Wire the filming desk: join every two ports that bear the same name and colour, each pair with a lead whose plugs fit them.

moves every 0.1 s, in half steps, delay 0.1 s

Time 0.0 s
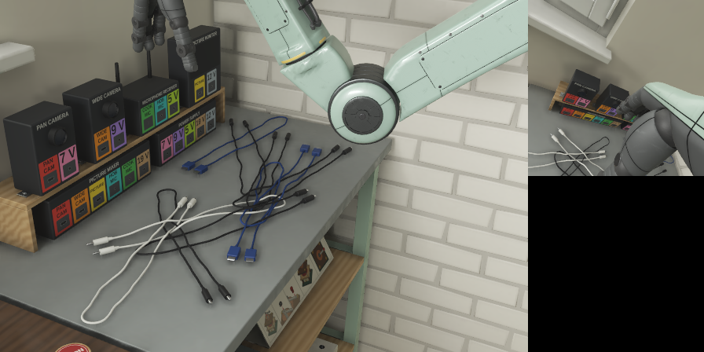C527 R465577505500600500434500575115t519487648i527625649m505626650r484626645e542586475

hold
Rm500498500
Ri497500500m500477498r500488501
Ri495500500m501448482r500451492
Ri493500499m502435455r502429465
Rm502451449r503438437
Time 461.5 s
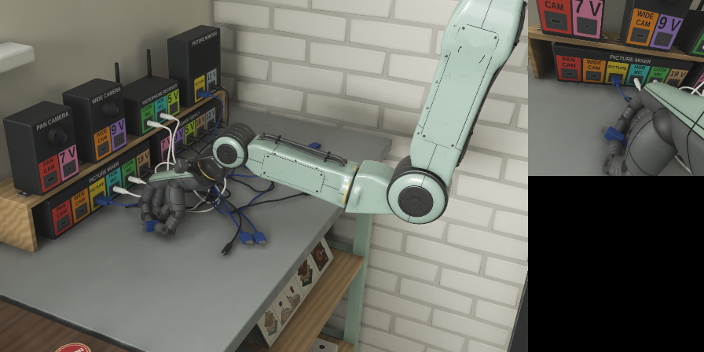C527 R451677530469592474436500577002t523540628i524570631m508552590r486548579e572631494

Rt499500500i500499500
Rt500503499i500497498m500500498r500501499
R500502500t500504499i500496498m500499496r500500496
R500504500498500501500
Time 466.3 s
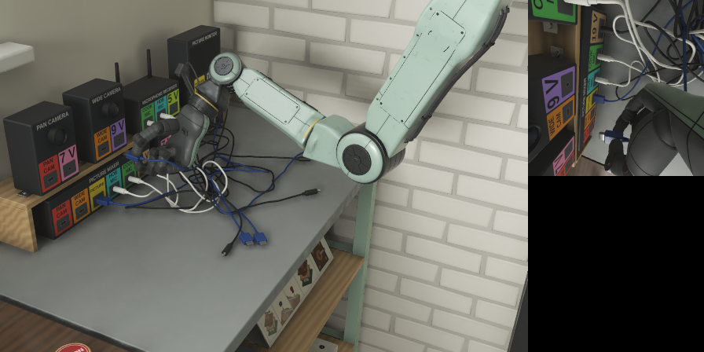C527 R441643542419512442507599511000t521542629i525566632m508554576r486552567e553624515

R475504521480508492500
R459520522
R461522517
R475516513
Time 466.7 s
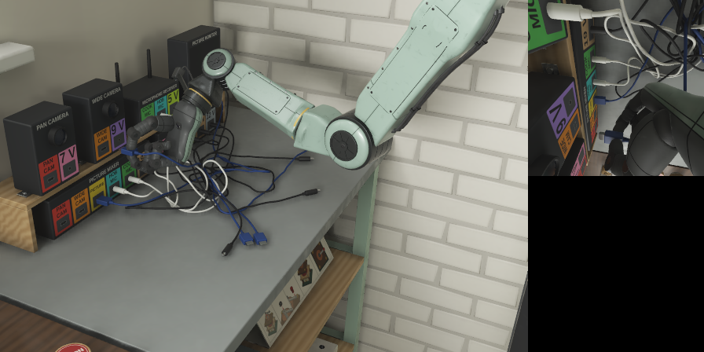C527 R436644546417508445514599495000t521542629i525566632m508554576r486552567e548619521

R487506506
hold
hold
hold
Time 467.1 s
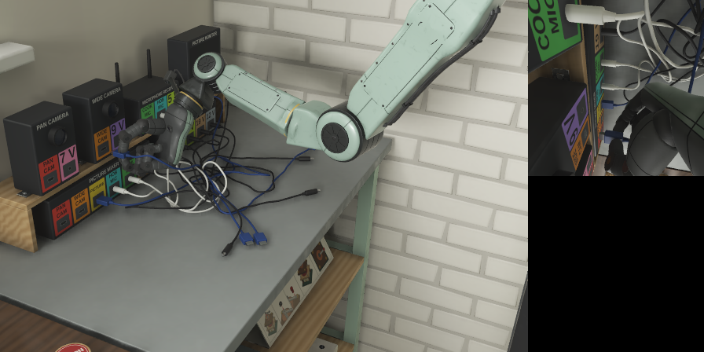C527 R433646548417509445514599495000t521542629i525566632m508554576r486552567e545617523

R491498503501500497500
R482496508503502495500
R478498509501502496500
R482500508
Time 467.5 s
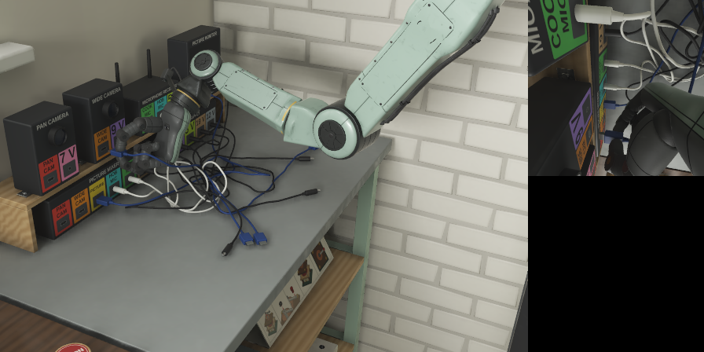C527 R431645549417511446515599496000t521542629i525566632m508554576r486552567e543616524

R487500506
R491500505
R493500504
R495500504
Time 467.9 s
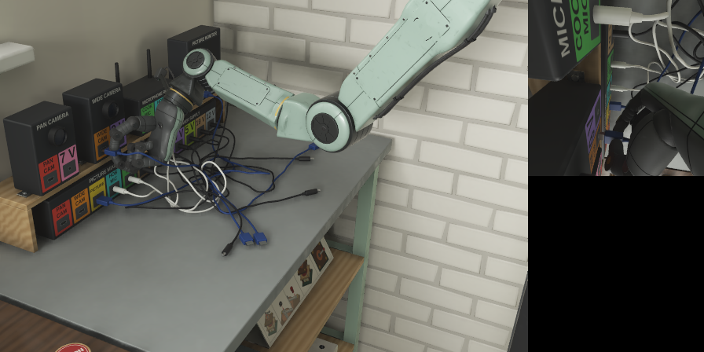C527 R428646551417511446516599496000t520542629i525566632m508554576r486552567e540614526

hold
hold
hold
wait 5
R498500501502498499500
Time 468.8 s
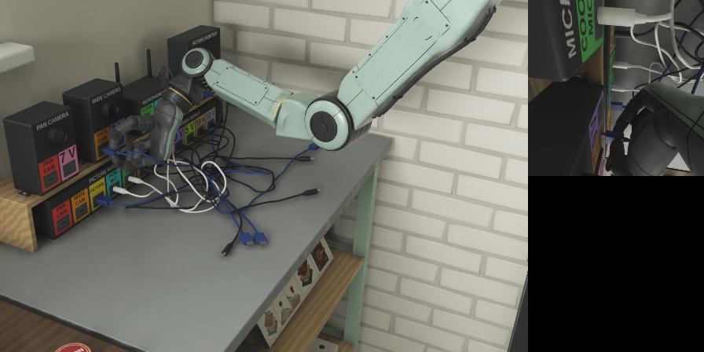C527 R427646551417511446516599496000t520543629i525566632m508554576r486552567e539613526

hold
R496498501
R494498502
R492500503
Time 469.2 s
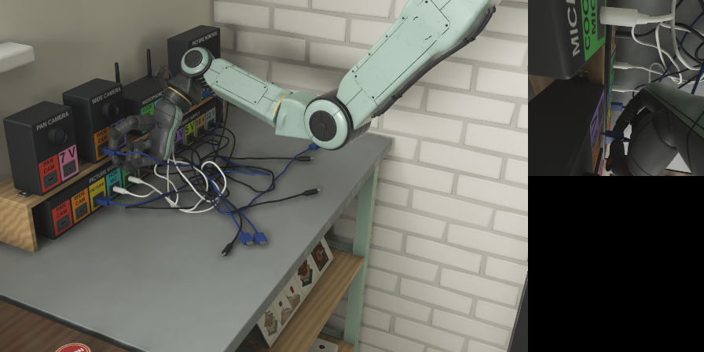C527 R427646551417512445517599497000t520543629i525566632m508554576r486552567e539613526

R491500505
R491498505
R489498506
R489498506
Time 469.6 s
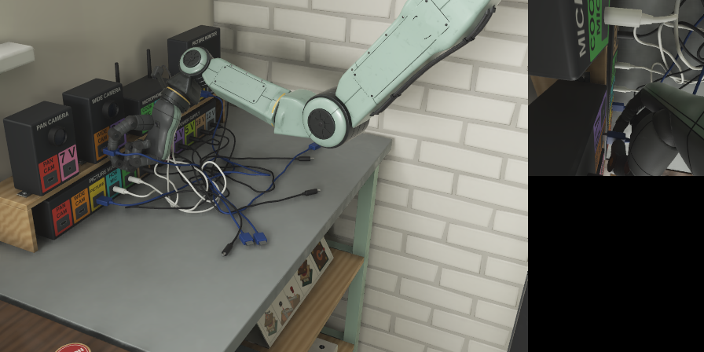C527 R426646551417512445517599497000t518543628i525566632m508554576r486552567e538612527

R489498506
hold
hold
hold
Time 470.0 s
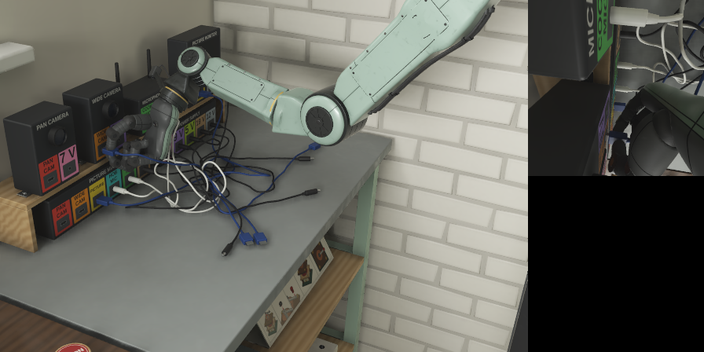C527 R426646552417512445517599497000t517543628i525566632m508554576r486552567e537612527

hold
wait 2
R495498504500498500500
hold
R493498504502498499500
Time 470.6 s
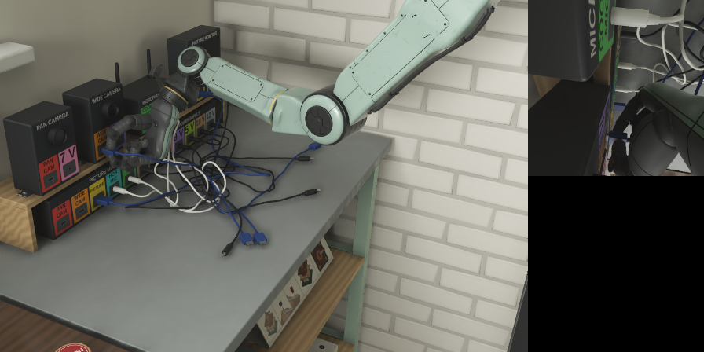C527 R426646552418512445517599497000t517543628i525566632m508554576r486552567e537611527

R487498506
R482498508
R482498510
R487498511
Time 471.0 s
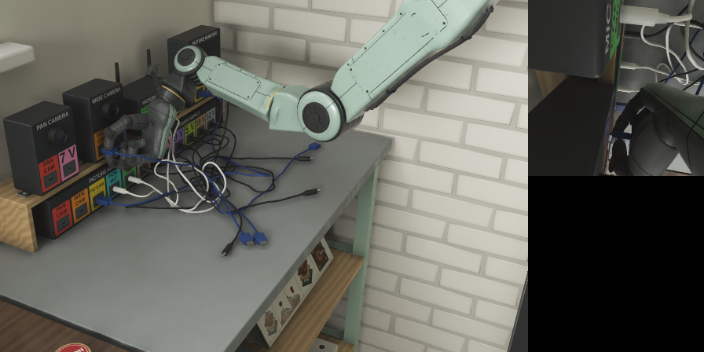C527 R424646552418513444517598497000t516543628i525567632m508554576r486552567e536610528

R492498509
hold
hold
R495500504t510526484i506473480m500500499
R498502501t509522488i505477484m500500498r500500499
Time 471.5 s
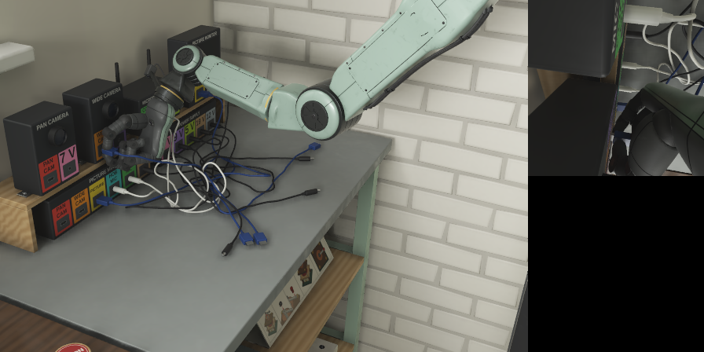C527 R424646552418513444517598497000t516543628i525567632m508554576r486552567e535610529

R497502499t508519491i504480487r500501498
Rt507515493i503484490m500501498
R500502500t507510496i502488493
R500504500t507508497i502491495
R502504499t506507497i502492495m500499501r500500501
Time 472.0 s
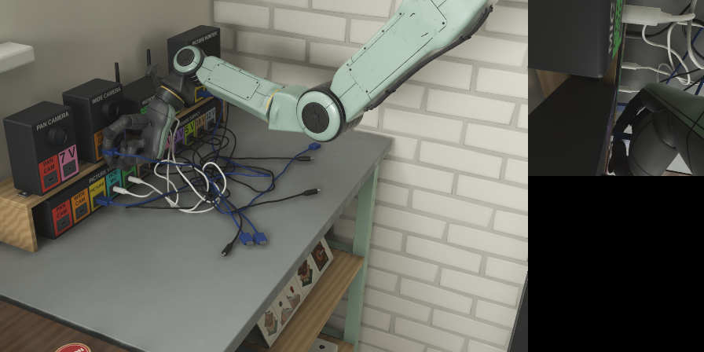C527 R424646552418513444517599498000t517542629i524566632m508555573r486553566e536610528

R504504499t505507498i501493496m500499502
Ri501494496r500499502
Rt504507498i501494497m500499503
Rt504506498m500499503r500498502
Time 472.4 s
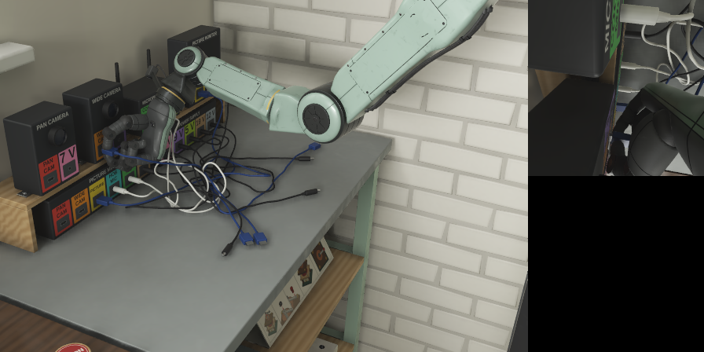C527 R424646552418513444517599498000t518541629i525565632m508554575r486552567e536611528

Ri501495497m500499503r500499503
Rm500500503r500499503
R501502497
Rm500500502r500499502
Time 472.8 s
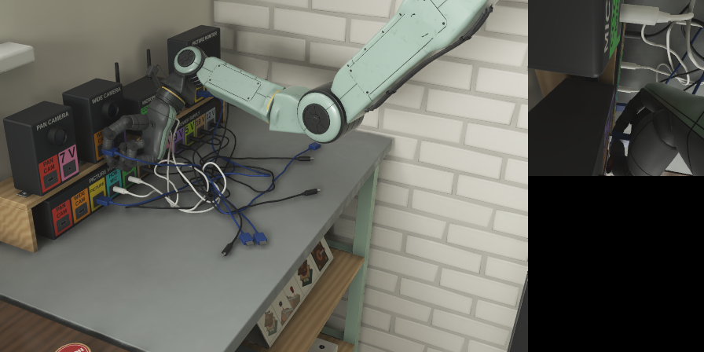C527 R424646552418513444517599498000t519541629i525565632m508553578r486551570e536611528

hold
R504502499m500499502
R506502498r500500501
R507502496
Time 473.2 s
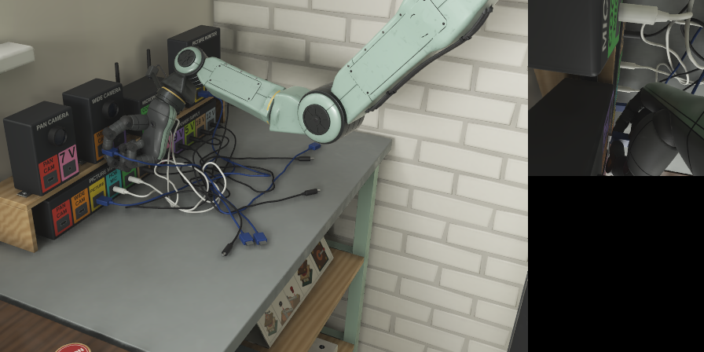C527 R424646552418513444517599498000t519541629i525565632m508553581r486550572e536611528

R509504495t503506498
R509504497
R509502497
hold
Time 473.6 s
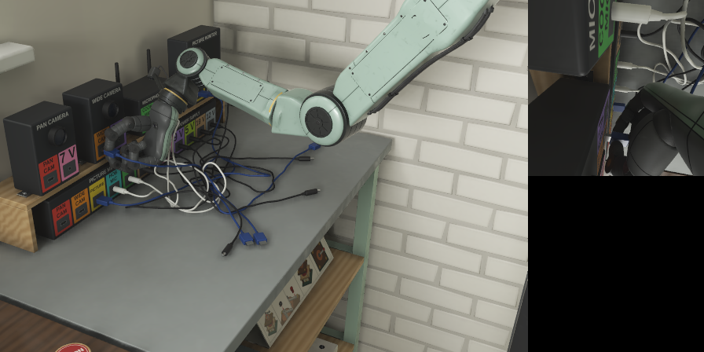C527 R426647551418513444517599498000t520541630i525565632m508552582r486550572e537612527

hold
hold
hold
hold
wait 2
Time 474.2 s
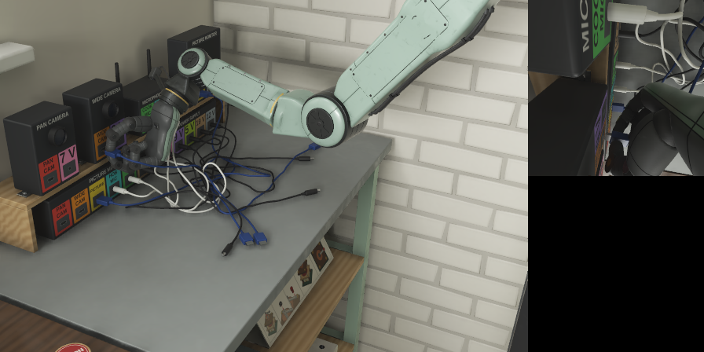C527 R426647551418513444517599498000t520541630i525565632m508552582r486550572e538612527

hold
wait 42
R501500497t503513495i502489494m500500501r500500501
R510500492t505522488i504481487
R520500485t506531481i506473479m500501498r500501499
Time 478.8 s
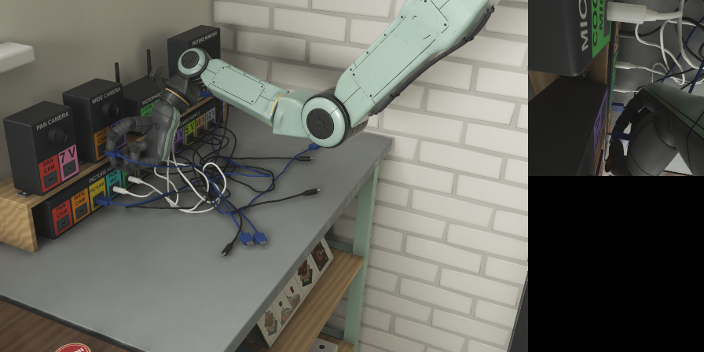C527 R426647550418513444517599498000t520542630i525566632m508552582r486550573e538612527

R525500473t506531479i506472477m500500497r500501497
R525502460m500500496
R521506444i507471477m500500497r500501497
R514508434m500501497r500501497
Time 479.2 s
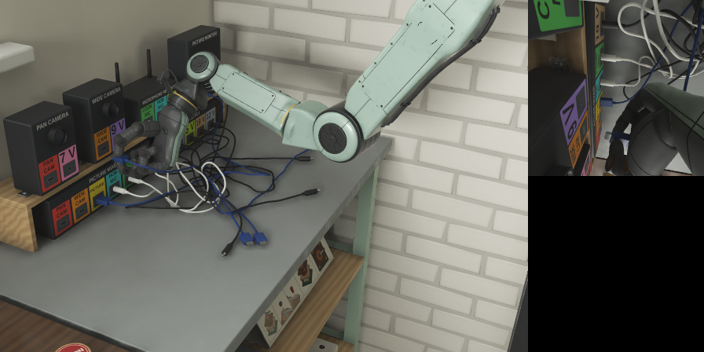C527 R432647544418513444517598498000t520542630i525566632m508553579r486551570e543617522

R504508431
R496508432
R492508431
R489510430
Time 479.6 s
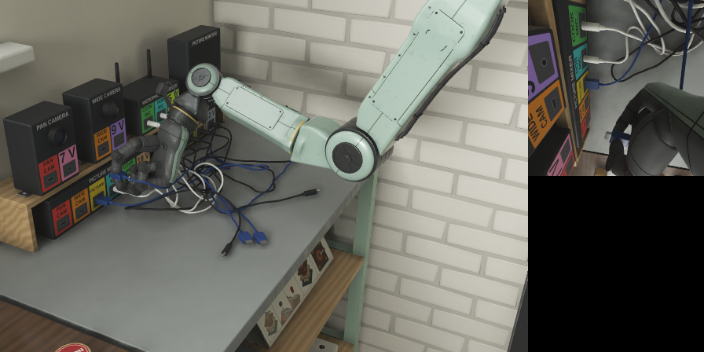C527 R433649529418513444517599498000t520542630i525566632m508554576r486552568e548622513

R485510431
R482508434
R482506441
R484506451
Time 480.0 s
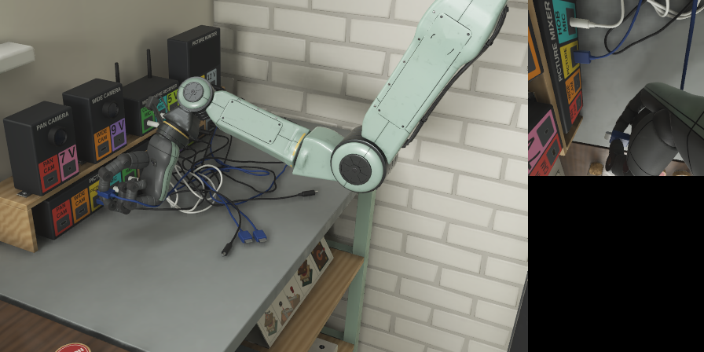C527 R429651514418513444517599498000t520542630i525566632m508554576r486552568e550624507

R486504465
R492504475
R495502485
hold
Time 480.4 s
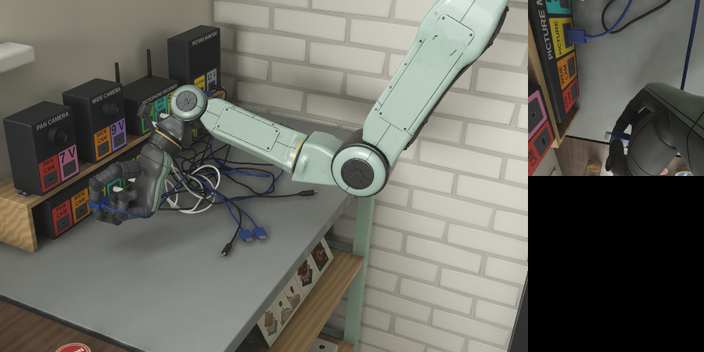C527 R427652507419513443517598498000t520542630i525566632m508554576r486552568e550625504

hold
hold
hold
R504494520
R509490539
